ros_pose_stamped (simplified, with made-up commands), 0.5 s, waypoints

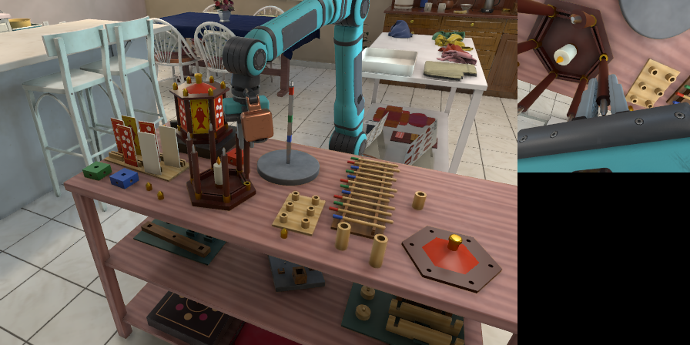R 750 -181 922, 0 0 -100, -58 82 0, 16. Camera 1522 172 1336, -79 -33 -51, -38 93 0
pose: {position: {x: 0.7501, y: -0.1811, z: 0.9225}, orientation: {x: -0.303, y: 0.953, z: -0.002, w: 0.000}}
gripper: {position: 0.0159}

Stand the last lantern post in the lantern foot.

pose: {position: {x: 0.7486, y: -0.1813, z: 0.9003}, orientation: {x: -0.303, y: 0.953, z: -0.002, w: 0.000}}
gripper: {position: 0.0000}
